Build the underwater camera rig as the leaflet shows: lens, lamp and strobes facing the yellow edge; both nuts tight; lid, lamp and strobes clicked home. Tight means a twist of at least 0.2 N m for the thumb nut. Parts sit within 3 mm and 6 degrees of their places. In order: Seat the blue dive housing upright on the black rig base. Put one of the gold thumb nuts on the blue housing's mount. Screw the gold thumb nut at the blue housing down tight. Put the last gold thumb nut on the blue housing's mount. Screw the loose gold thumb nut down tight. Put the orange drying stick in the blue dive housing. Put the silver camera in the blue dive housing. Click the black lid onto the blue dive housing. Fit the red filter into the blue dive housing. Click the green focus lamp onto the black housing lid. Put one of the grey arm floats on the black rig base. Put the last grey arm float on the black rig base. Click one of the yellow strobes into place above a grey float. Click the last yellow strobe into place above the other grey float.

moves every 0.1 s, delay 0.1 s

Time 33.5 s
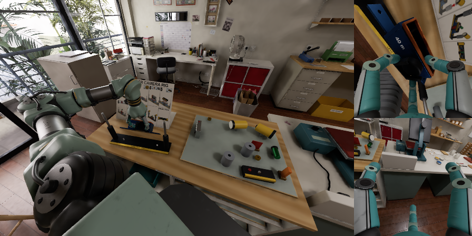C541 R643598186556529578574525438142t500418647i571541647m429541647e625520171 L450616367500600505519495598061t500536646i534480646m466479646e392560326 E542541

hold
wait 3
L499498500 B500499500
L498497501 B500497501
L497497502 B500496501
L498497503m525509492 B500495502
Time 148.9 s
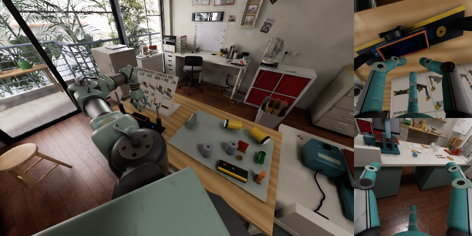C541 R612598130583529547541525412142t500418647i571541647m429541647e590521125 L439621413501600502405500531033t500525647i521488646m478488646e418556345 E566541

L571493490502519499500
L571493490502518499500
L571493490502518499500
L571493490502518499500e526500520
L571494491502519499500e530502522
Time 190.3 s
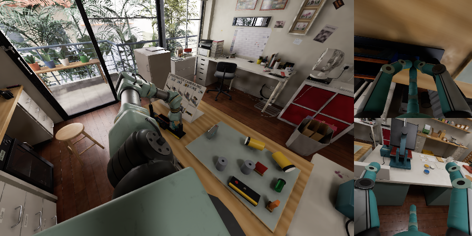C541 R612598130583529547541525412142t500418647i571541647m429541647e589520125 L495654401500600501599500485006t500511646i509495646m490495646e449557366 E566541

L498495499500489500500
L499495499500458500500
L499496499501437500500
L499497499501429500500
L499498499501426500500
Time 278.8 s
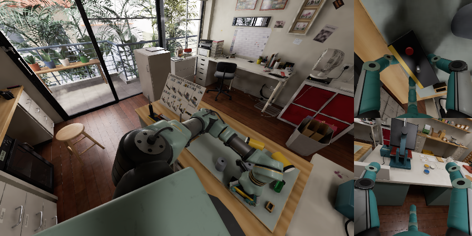C541 R612598130583529547541526412142t500418647i571541647m429541647e588520124 L578660299499600500568500573062t500542647i532480646m469480646e530591349 E566541

L499467501
L498449503
L495439506i494508498m508510497
L488438517
L480444529
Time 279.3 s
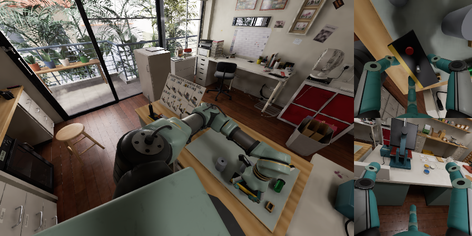C541 R612598130583529547541526412142t500418647i571541647m429541647e588520124 L577647300500600500568500573059t500542647i529480645m471480646e531583352 E566541

L470460544
L464475553
L461489558
L460495560i495509498m507511497
L460498560
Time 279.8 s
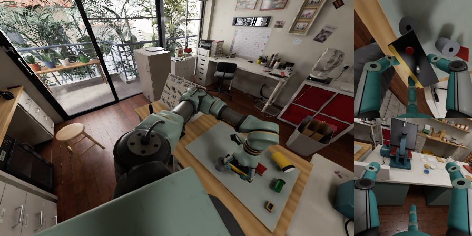C541 R612598130583529547541525412142t500418647i571541647m429541647e588520124 L566631316500600500568500573059t500542647i529480645m471480646e515571364 E566541

L459499560
L458499559
L456499557
L452499554i495510498m506512497
L448499549
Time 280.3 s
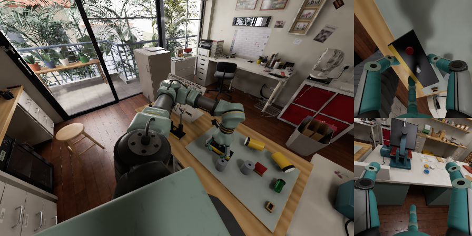C541 R612598130583529547541525412142t500418647i571541647m429541647e588520124 L550631340500600500568500573059t500542647i529480645m471480646e488566371 E566541

L443499544501500500500
L440499538
L436499532
L433499527
L431498523
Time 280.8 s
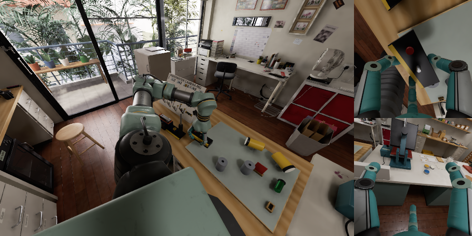C541 R612598130583529547541525412142t500418647i571541647m429541647e589520124 L528631357500600500568500573059t500542647i529481645m471481646e460559369 E566541

L430498520i497509498m506511497
L431498519e442479471
L431499519500500501500e445481468
L432499521
L433501524
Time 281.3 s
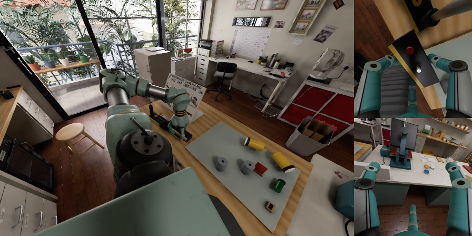C541 R612598130583529547541525412142t500418647i571541647m429541647e589520124 L500631366500600500568500573059t500542647i529481645m471481646e434550358 E566541

L437501532
L444503541
L457505551e492498493
L470508559i497510498m505512497e506506506
L485509566e520512518
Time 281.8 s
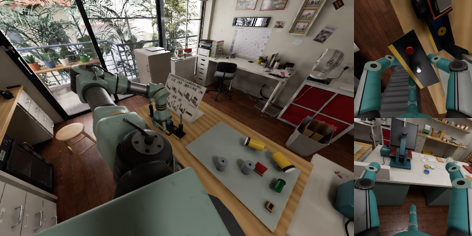C541 R613598130583529547541525412142t500418647i571541647m429541647e590520125 L476632380499600500568500574059t500542647i529481645m471481646e422544348 E566541

L495511568e531514526
L502510565e536516528
L505509560i498509499m504512498e538518527
L504507549501499500500
L503505537
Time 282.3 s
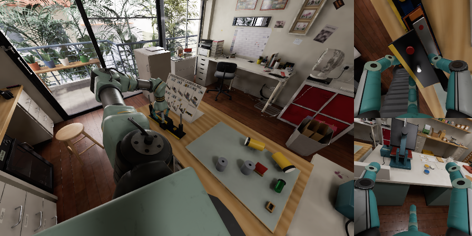C541 R612598130583529547541525412142t500418647i571541647m429541647e589520124 L473637407499600500568501573059t500543647i529482645m471481646e433550357 E566541

L502502522
hold
hold
hold
hold
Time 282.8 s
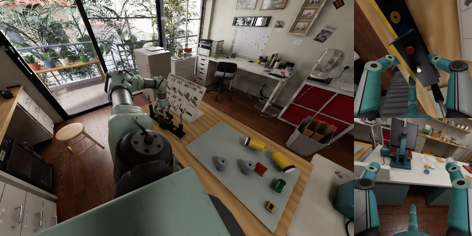C541 R612598130583529547541525412142t500418647i571541647m429541647e589520124 L474639417499600500567500574059t500543647i530482646m471481646e440553361 E566541

hold
hold
L499498498
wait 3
L498502498501500499500
L497506497502499498500
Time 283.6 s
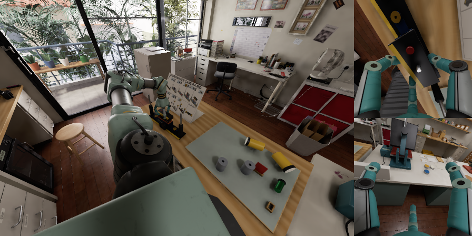C541 R612598130583529547541525412142t500418647i571541647m429541647e589520124 L474638417499600501567500574059t500543647i530482646m471481646e440553361 E566541

L496509497
L497509497501499498500
L498509498
L499508499
L500508499
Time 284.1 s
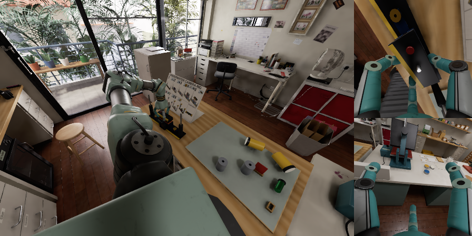C541 R612598130583529547541525412142t500418647i571541647m429541647e589520124 L473642416502600502566497575059t500543647i530482646m471481646e439553361 E566541

L500508499
hold
L499502499
hold
hold
hold
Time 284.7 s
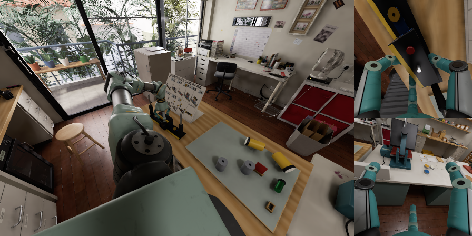C541 R612598130583529547541525412142t500418647i571541647m429541647e589520124 L473645416502600502566497575059t500543647i530482646m471481646e440554361 E566541

L499501500499501499500t500473492i488516494m514517492
L499503500498501498500t500463486i475523485m527524483
L499505500t500460484i472524483m530525481
L500507499i474524484m528525482
L500509499t500463486i477524485m523525484
L500511499i484524488m516526487
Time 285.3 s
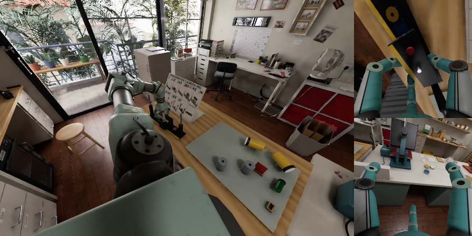C541 R612598130583529547541525412142t500418647i571541647m429541647e589520125 L473646417503600501567497574048t500542646i522482643m481482643e441555362 E566541

L500513499i486525489m514526488
L500515499i476519484m522520485
L500516500
hold
L499514498i482521487m517521487
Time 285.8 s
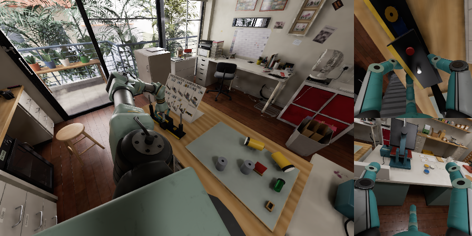C541 R613599130583529548541526413142t500418647i571541647m429541647e589520126 L473647418505600503566495575044t500541645i516481641m486481641e442555364 E566541

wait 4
L499513498
L499514498
hold
hold
hold
L498511498
L498508498
L498505498
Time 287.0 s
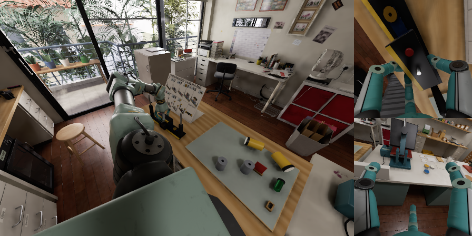C541 R612599131583529548541526413142t500418647i571541647m429541647e589520126 L473648418505600503566494575042t500540645i513480640m488480640e442555364 E566541

L498502498
L498498498
L498496498
L498496498t500466488i485521488
Li486521489m514521489
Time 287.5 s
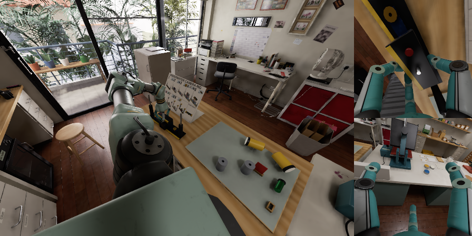C541 R612598130583529547541525412142t500418647i571541647m429541647e589520124 L473647417505600502567496574042t500540645i513480641m488480641e441555362 E566541

L498496498499500501500t500467489
hold
Lt500468489i487520489m513520489
Lt500469490i488519490m512519490
L499498498t500483497i493508496m507508496
L499499498t500499500i499500500m501500500
Lt500501500i501499500m499499500
Lt500502500i503499500m497499500
Lt500502500i504499500m496499500
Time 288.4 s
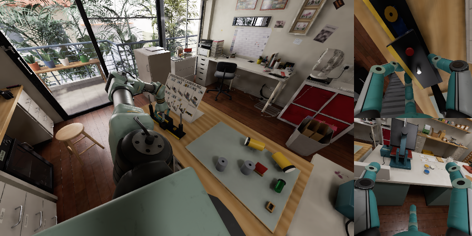C541 R612598130583529547541525412142t500418647i571541647m429541647e589520124 L473647417504600501567496574045t500543646i513480642m488479642e441554362 E566541

Lt500507500i514496502m486496502
Lt500512500i522494504m477495504
Li522496504m477496504
Lt500503501i516498503m483498503
L499497499t500496500i509500501m491500501
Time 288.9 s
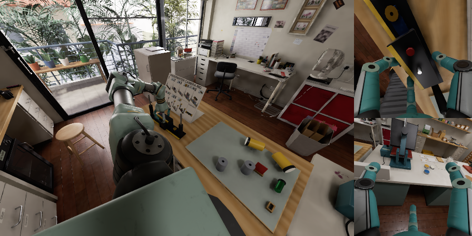C541 R612598130583529547541525412142t500418647i571541647m429541647e589520124 L473647416503600501567497574075t500555646i533475646m467475645e442555362 E566541

L499486499t500493500
L499473499t500496500i497504500m503504500
L503458499500503500500t500490500i490507500m510507500
L508450499500506500500t500488500
L520453499501513500500t500488500i490506500m510506500
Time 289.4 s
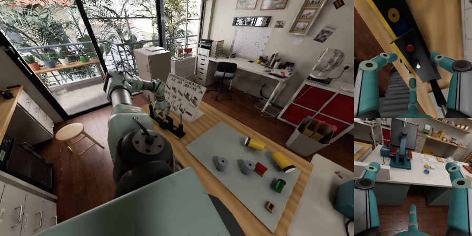C541 R612598130583529547541525412142t500418647i571541647m429541647e589520124 L473641416503600501567497574074t500548646i538478647m462478647e439553361 E566541

L531460500501519500500t500488500i490506500m510506500
L539468500501523500500t500488500i490506500m510506500
L543471500500525501500t500488500i490506500m510506500
L543473499501526501500t500488500i495503500m504503500
L542474497501526500500t500495500i495503500m504503500
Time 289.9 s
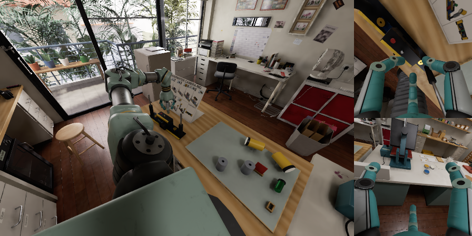C541 R612598130583529547541525412142t500418647i571541647m429541647e589520125 L485625417503600501583497555038t500529646i523487647m477487647e441552362 E566541

L542477494501525500500t500495500m504502500
L542479491501525500500t500498499i496503498m505502498
L542483488501525500500t500493497i490506495m510505495
L542486484501526500500t500498499i496502499m503502499
L542490480500526500500t500494498i492505497m508505497
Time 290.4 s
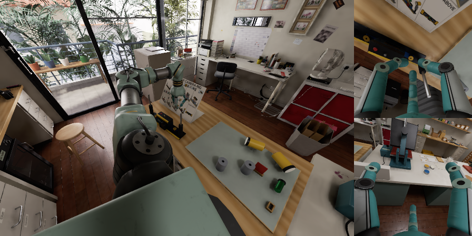C541 R612598130583529547541525412142t500418647i571541647m429541647e589520124 L503616415503600501598497522021t500520645i516491645m484491645e450554366 E566541

L542493477500525501500t500490496i489507494m511507494
L542496474500525500500t500501501i502499501m499499501
L542498472501525500500t500506503i509495504m492495504e523504507
L541499471501526500500e523502507
L541498471501526500500i506496503
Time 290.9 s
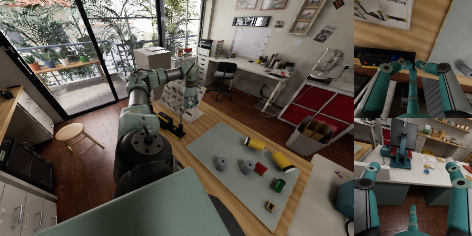C541 R612598130583529547541525412142t500418647i571541647m429541647e589520124 L520614406502600501599498486012t500516645i511494644m489493644e459557369 E566541

L541498471501526500500
L541498471500525500500
L541499471500525501500
L542499471500525501500
L542499471501526500500
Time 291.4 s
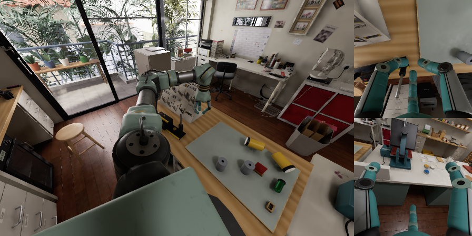C541 R612598130583529547541525412142t500418647i571541647m429541647e589520124 L537614395502600501587498451024t500520647i517490647m483490646e470558371 E566541

L541498471501525500500
L541498471500525500500
L541499471500525500500
L541499471500526500500
L541499471500526500500
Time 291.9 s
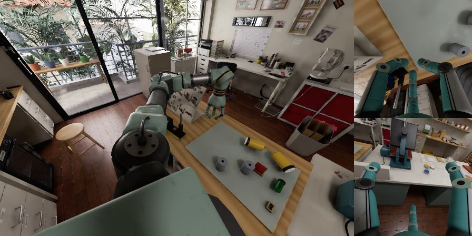C541 R612598130583529547541525412142t500418647i571541647m429541647e589520124 L555614383502600501564499423024t500520647i517490647m483490646e484560372 E566541

L541498471500526500500
L541499471500525500500
L541499471501525500500
L540501471501525500500
L538503470501526500500
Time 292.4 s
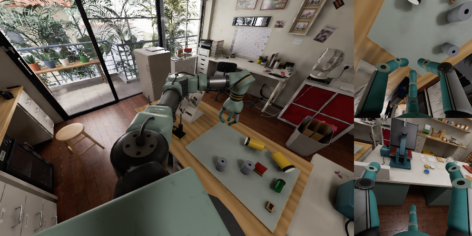C541 R612598130583529547541525412142t500418647i571541647m429541647e588520124 L572614372501600500533500406024t500520647i517490647m483490646e501559370 E566541

L536506469500526500500
L533510468500526500500
L531513467500525500500
L528516466500525500500
L526519465500525500500
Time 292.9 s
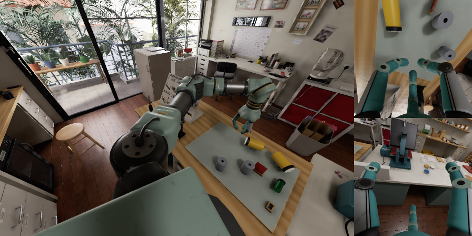C541 R612598130583529547541525412142t500418647i571541647m429541647e588520124 L587617359501600501497501400024t500520647i517490647m483490646e516560365 E566541

L524522464500525500500
L523524464500525500500
L523524464500526500500
L523524464500526500500e529516479
L523524463500526500500
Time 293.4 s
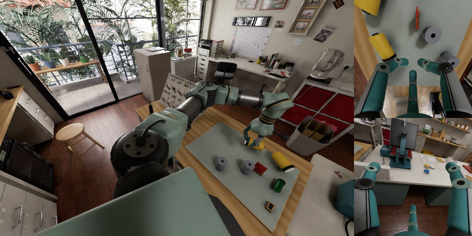C541 R612598130583529547541525412142t500418647i571541647m429541647e588520124 L598626345501600500462501408024t500520647i517490647m483490646e528564359 E566541

L523524463500525500500
L521523466500524500500
L519521468500522500500
L516517474499518500500
L512513480499514500500
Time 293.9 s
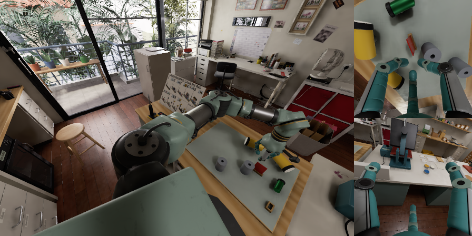C541 R612599130583529547541526412142t500418647i571541647m429541647e588520124 L607637330500600500432500426024t500520647i517490647m483490646e540569349 E566541

L506508488
L502503495500504499500
hold
hold
hold
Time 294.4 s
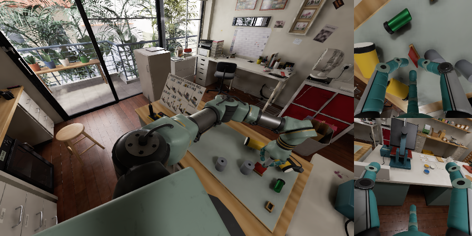C541 R612599130583529547541526412142t500418647i571541647m429541647e588520124 L611641325500600500423500436024t500520647i517490647m483490646e544571345 E566541

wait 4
L498498501
hold
hold
L498499501
hold
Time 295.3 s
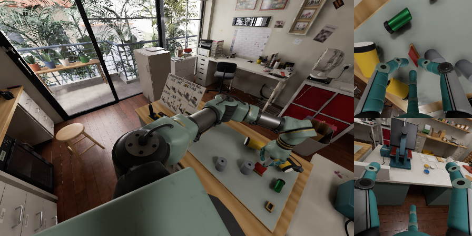C541 R612599130583529547541526412142t500418647i571541647m429541647e588520124 L611640325500600500424500436024t500520647i517490647m483490646e544571346 E566541

hold
L499507502500501500500
L499515503
L499521503500501501500
L499520502
L498514501
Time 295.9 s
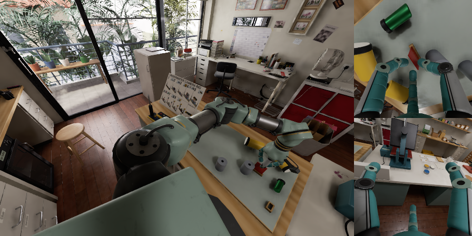C541 R612599130583529547541526412142t500418647i571541647m429541647e588520124 L611645326500600500423500436024t500520647i517490647m483490646e544573345 E566541

hold
hold
hold
hold
Lt500495500i495503500m504502500
hold
